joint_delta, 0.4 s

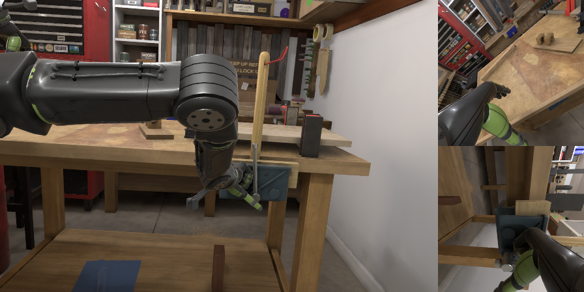R joints 37 98 -76 97 -25 -33 78, 409 -685 809, 27 -76 -59, 96 18 22, 43, tips 15 -16 121, 21 42 64, 5 40 64, -10 37 58, -21 38 54. L joints 125 15 -92 88 -92 88 -107, 492 -8 1110, 0 0 -100, -100 0 0, 96, tips 15 12 123, 21 -106 124, 4 -106 125, -13 -107 122, -28 -104 102. Torso joints 317. Camera -416 -537 1114, 98 -5 -20, -4 -100 6

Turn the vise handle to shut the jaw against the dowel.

R504513507488504528504499t500500501i500500500m500500500r500501500l501500502 L500497500498500500501500
